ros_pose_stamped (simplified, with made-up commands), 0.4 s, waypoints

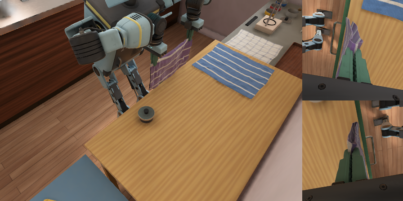R 341 -85 1097, 0 0 -100, -100 0 0, 2. L 342 206 1097, 0 2 -100, 100 0 0, 2. Base. Camera 840 -661 1745, -42 47 -78, 74 68 1
right_pose: {position: {x: 0.3406, y: -0.0854, z: 1.0973}, orientation: {x: 0.707, y: -0.707, z: -0.001, w: 0.002}}
right_gripper: {position: 0.0021}
left_pose: {position: {x: 0.3424, y: 0.2065, z: 1.0968}, orientation: {x: -0.707, y: -0.707, z: -0.005, w: 0.008}}
left_gripper: {position: 0.0025}
base: {forward: 0.0000, left: 0.0000, turn_left: 0.000}

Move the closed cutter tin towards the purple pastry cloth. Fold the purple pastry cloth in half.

right_pose: {position: {x: 0.3413, y: -0.0852, z: 1.0971}, orientation: {x: 0.707, y: -0.707, z: -0.001, w: 0.002}}
right_gripper: {position: 0.0004}
left_pose: {position: {x: 0.3425, y: 0.2065, z: 1.0968}, orientation: {x: -0.707, y: -0.707, z: -0.004, w: 0.009}}
left_gripper: {position: 0.0044}
base: {forward: 0.0003, left: -0.0002, turn_left: 0.000}
